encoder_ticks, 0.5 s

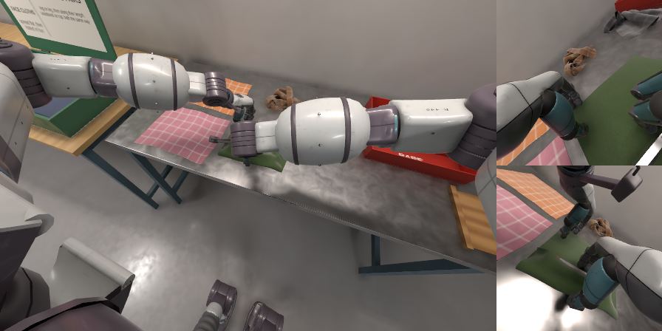R joints 111 10 -110 112 38 -82 109, 583 187 26, 2 1 -100, 99 10 3, 73, tips 21 11 153, 30 104 155, 6 105 155. L joints 104 63 -100 109 46 -44 54, 727 286 21, 2 -1 -100, -98 21 -2, 45, tips 21 -25 153, 30 -91 155, 6 -91 154. Torso joints 442. Base. Head 24 57. Camera 197 28 583, 49 22 -84, 41 -91 0
3312,2161,793,3328,2479,1111,3286,73,21,11,153,30,104,155,6,105,155,3231,2768,915,3288,2570,1549,2658,45,21,-25,153,30,-91,155,6,-91,154,442,0,0,2048,2323,2701

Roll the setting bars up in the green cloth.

3340,2167,819,3343,2517,1099,3271,74,21,10,153,30,105,155,6,105,155,3224,2768,914,3286,2557,1556,2665,47,21,-23,153,30,-91,155,6,-91,155,443,0,0,2048,2322,2701
